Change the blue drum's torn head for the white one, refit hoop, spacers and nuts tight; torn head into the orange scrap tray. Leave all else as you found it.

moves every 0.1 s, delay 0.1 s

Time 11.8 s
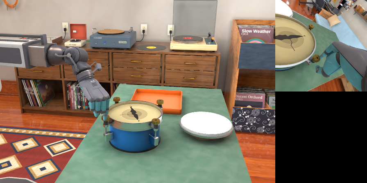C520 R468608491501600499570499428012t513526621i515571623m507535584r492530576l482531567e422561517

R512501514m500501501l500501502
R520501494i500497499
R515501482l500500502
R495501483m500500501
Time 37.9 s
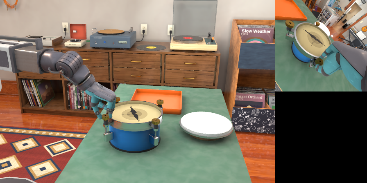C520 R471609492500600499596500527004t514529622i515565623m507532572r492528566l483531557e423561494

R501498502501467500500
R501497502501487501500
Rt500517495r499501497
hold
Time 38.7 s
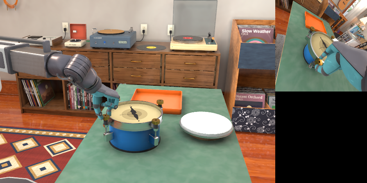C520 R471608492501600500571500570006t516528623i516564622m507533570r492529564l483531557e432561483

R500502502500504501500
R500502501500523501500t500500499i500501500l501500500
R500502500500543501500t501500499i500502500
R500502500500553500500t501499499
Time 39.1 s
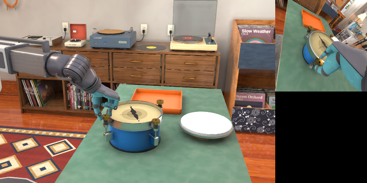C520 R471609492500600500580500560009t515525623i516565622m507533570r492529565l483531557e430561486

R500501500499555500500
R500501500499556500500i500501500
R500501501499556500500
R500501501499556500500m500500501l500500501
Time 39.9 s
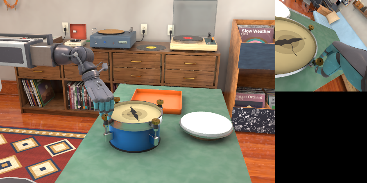C520 R471609492500600501557501418011t516524622i516569622m507533572r492529567l483531558e428561519

R500501500498552501500m500501503r500500502l500500502
R501501500499533501500m500501503r500501503l500500502
R501500500499513501500t499500500i499501500m500501503r500501503l500500502
Rm500501503r499502506l500501508
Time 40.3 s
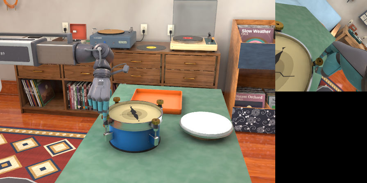C520 R471609492501600500493500400013t516524622i516569622m507534576r492529569l483531560e444561525

R500501500t499501500i500504500m499503510r499502507l499501510
Rt499505500i500500501
hold
Rr500500501l500501502
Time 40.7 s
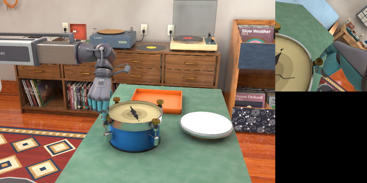C520 R471609492500600500490500400014t515525622i515572623m506536584r491531577l482532569e445561525

Rt500504500i500496499m500500501
Rt500499500i500493499
hold
Rt500501500i500503501
Rt501507498i501498499m500499499r500499498l501500499
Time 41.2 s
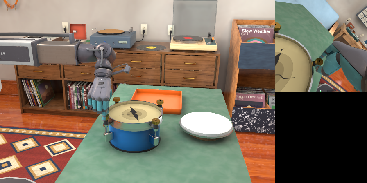C520 R470609492500600500490500400010t515527622i515566623m506536587r491532579l482532571e445561525

Rt501513496i501492498m500498496r500499496l501499496
R500501500500496500500t502516495i502487497l502499496
R501501500500478500500m500498496r500499496l502499496
R501501500500457500500m501498496r500499496l502500496
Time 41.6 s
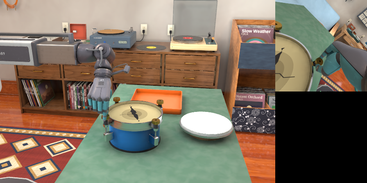C520 R471609492500600500497500400006t515530621i516566622m506535584r491531575l483531567e444561525

R501501500501447499500m501498496r500499496l501499496
R501501500501445499500m500499496r500499496l501499496
R501501501500445499500t502513496m500499496r500499496l501499496
R501501501500445499500m500499496r500499496
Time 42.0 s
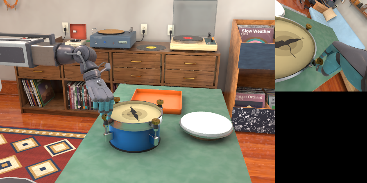C520 R471609492499600500567501426004t514530621i516566622m507533579r492529572l484530562e428561519

R501501500501445499500m500499496r500499496l500500497
R501501500501445499500m500499496r500499496
R501501501501445499500m500499496r500500496
R501501502501444499500m500500496r500500496l500501499
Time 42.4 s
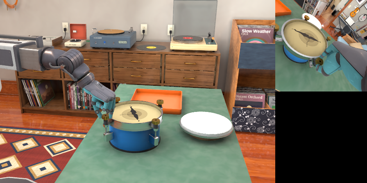C520 R471609492499600499600501497004t514530621i516566622m507532574r492528568l483530558e421561503

R501501502501444499500
R501500502501448500500
R501499502502467500500t503514495m500500498r500500497
R501498502502487501500
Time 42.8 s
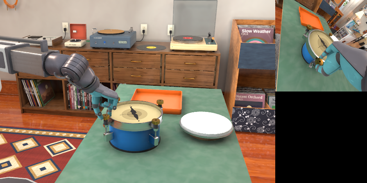C520 R471608492501600499575500566005t514529622i516565622m507532571r492528565l483531557e429561486

R500499502
hold
hold
R501492502
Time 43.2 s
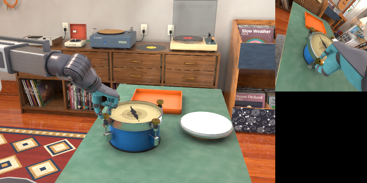C520 R471608492501600500571499570005t515529622i516565622m507532570r492528564l483531557e432560483

R502483504500501501500
R506477513500504501500
R513475525500507501500
R520477539500509500500
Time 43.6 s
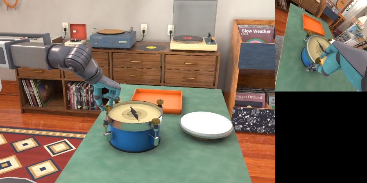C520 R473600496500600500574500567004t515530621i516566622m507532570r492528564l483531557e433554486

R524482547500511500500
R526490552500513500500
R528497553500514500500
R528505554500515500500
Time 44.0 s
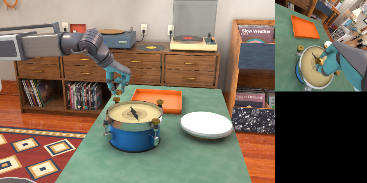C520 R483593516500600500584500554004t515530621i516566622m507532570r492528564l483531557e438548504

R528513553500515500500
R527521551500515499500
R525527548500515499500
R523535545500515500500
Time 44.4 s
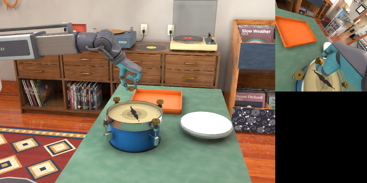C520 R495598538500600500594500534004t515530621i516566622m507532570r492528564l483531557e445551527

R521541541500514500500
R518548535500514499500
R515551529500513499500
R511553522500512500500
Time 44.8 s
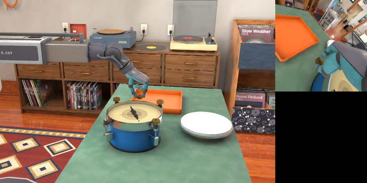C520 R503616555500600500599500513004t515530621i516566622m507532570r492528564l483531557e450564547

R507551515500510500500
R504542507500507500500
R502532503500505500500
R500523500
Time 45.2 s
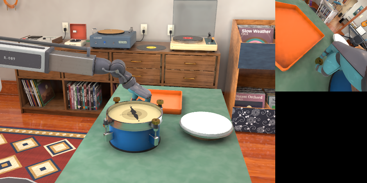C520 R506635561500600500600500500004t515530621i516566622m507532570r492528564l483531557e453581556

R500516500t502510497i501491498
R500509499t500503499i500497499r500500499l501500500
Rt500499500i500501500r500500501l500500501
Rr499500500l500500501
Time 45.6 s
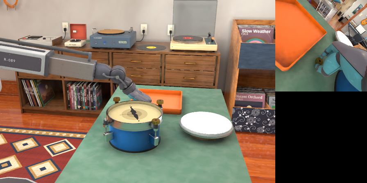C520 R506640561500600500600500499005t516529621i516567622m507532570r492528564l483531556e453587557

Rt500499500i500501500r500500499l500500501
Rt500499500i500501500r500500499l500500499
Rt500497500i500503500
Rt500496500i500504500
Rt500495500m500500503r500500503l500500502
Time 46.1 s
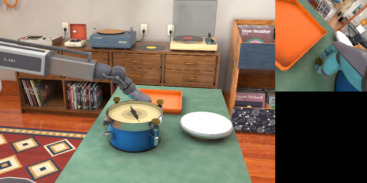C520 R506640560500600500600500499009t515527621i516569622m507532570r492528564l483531556e453587556

Rt500495500i500504500m500502509r500500505l500500508
Rm499503513r499502509l500500506
Rt499497501i499502501m499503512r499501506l500501507
Rt500498501r500501505
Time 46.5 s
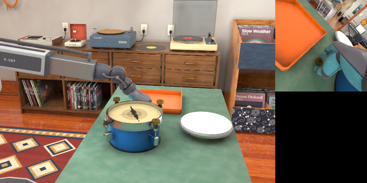C520 R506640560500600500600500499017t515522621i516574622m506534580r492529571l482531562e453587556

R500501500i499501500r500502505l500501507
Rm500501503r500501503l500500503
Rm500501502r500502503l500501505
Rm500501502
hold
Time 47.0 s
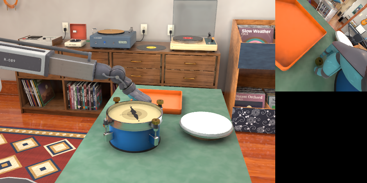C520 R506640561500600500600500499021t515520622i515575623m506536586r492531577l482532568e453587556

hold
Rl500500501
hold
R500500500t500503500i500497500
R500493500t500501500i500499500
R500484500t500502500i500497500
R498474498500508500500i500499500
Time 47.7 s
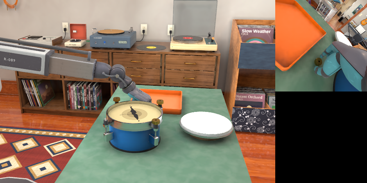C520 R506638561500600500600500499018t515521622i515574623m506536587r492532578l482532570e453586556

R495466496500519500500
R492462493499527500500
R489462491499532500500
R488463490500534500500
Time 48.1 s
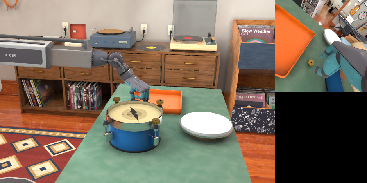C520 R503623558500600500595500470017t515522622i515573623m506536587r492532578l482532570e451574561

R487465490500535501500
R487467488499535501500
R486468488499535501500
R485470488499535501500
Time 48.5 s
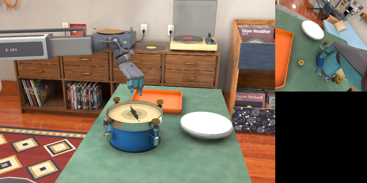C520 R498607554501600500569500427017t515522622i515573623m506536587r492532578l482532570e450561567

R484471486499535501500
R482473485499535501500
R480475483500535501500
R477482481500533501500
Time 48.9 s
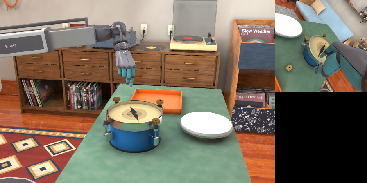C520 R490594547501600500524500403017t515522622i515573623m506536587r492532578l482532570e454550570

R475489480499531501500
R477504481499529501500
R482518484500527501500
R489525490500522502500
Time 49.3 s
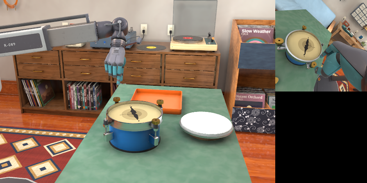C520 R480592539502600500480500402017t515522622i515573623m506536587r492532578l482532570e456546566

R494524495500516502500
R498516498500509501500
R500507500
R500502500500501500500
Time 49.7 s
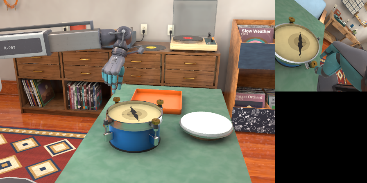C520 R478600537500600500460500408017t515522622i515573623m506536587r492532578l482532570e460553563

hold
R500502500
R501506500
R501511500
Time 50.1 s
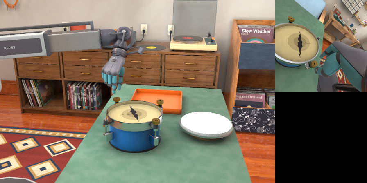C520 R478600537500600500460500408017t515522622i515573623m506536587r492532578l482532570e460553563

R500517499
R500521499
R500519499
R500515500
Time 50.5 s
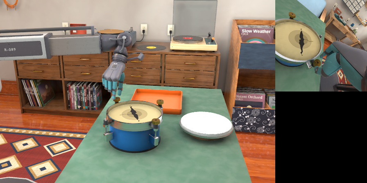C520 R478607537500600500460500408017t515522622i515573623m506536587r492532578l482532570e460559563

R500509500
R501504500
hold
Rt500503500i501492500
Rt500505500i501490499
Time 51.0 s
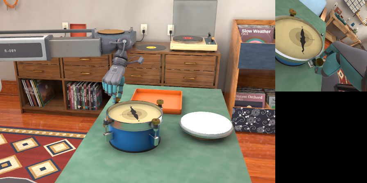C520 R478610537500600500460500408017t515522622i515573623m506536587r492532578l482532570e460562562

Rt500505500
Rt500505499i500495499
Rt499505500i499502500
Rt500504499i500498500
